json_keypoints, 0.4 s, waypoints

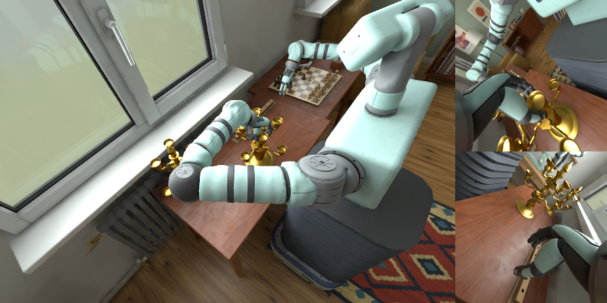R 478 -345 162, -1 -1 -100, 1 100 -1, 53, tips 13 7 104, 20 72 105, 6 72 105. L 351 63 266, 0 -2 -100, 27 96 -2, 36, tips 13 -14 104, 20 -64 105, 6 -62 105. Base. Camera 37 536 909, 46 -41 -79, -76 -64 -11
{"right": {"points": [479.3, -344.4, 281.9, 478.2, -381.6, 162.2, 478.8, -309.0, 161.6], "thumb": [13.1, 6.5, 104.4], "index": [20.0, 71.8, 105.1], "middle": [5.7, 71.7, 105.1]}, "left": {"points": [351.1, 65.2, 386.0, 358.4, 90.1, 265.5, 342.9, 35.9, 266.5], "thumb": [12.8, -14.2, 104.3], "index": [20.0, -64.1, 105.4], "middle": [5.6, -62.3, 105.4]}, "base": [0.0, 0.0, 0.000]}

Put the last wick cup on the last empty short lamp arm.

{"right": {"points": [479.0, -345.2, 282.2, 477.9, -382.5, 162.5, 478.5, -309.7, 161.9], "thumb": [13.1, 6.3, 104.4], "index": [20.0, 72.0, 105.1], "middle": [5.7, 71.5, 105.1]}, "left": {"points": [351.1, 65.2, 386.0, 360.7, 98.4, 265.4, 340.6, 27.6, 266.7], "thumb": [12.8, -6.5, 104.3], "index": [20.0, -72.4, 105.4], "middle": [5.5, -72.5, 105.4]}, "base": [0.1, 0.0, 0.000]}
